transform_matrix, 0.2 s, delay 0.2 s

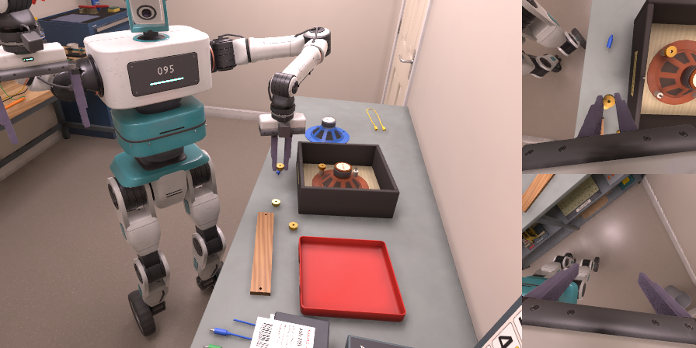R 297 -326 360, 0 0 -100, 0 -100 0, 128. L 383 238 114, 0 1 -100, 47 88 1, 24. Base. Camera 1123 -366 717, -68 49 -55, 57 82 2
right matrix: 1.000 -0.002 0.000 0.297 -0.002 -1.000 0.000 -0.326 0.000 0.000 -1.000 0.360; gripper: 0.128
left matrix: -0.884 0.467 -0.003 0.383 0.467 0.884 0.010 0.238 0.007 0.008 -1.000 0.114; gripper: 0.024
base: 0.000 0.000 0.000

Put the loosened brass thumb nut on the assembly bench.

right matrix: 1.000 -0.002 0.000 0.297 -0.002 -1.000 0.000 -0.325 0.000 0.000 -1.000 0.360
left matrix: -0.582 0.813 0.002 0.380 0.813 0.582 -0.001 0.230 -0.002 0.001 -1.000 0.029; gripper: 0.013
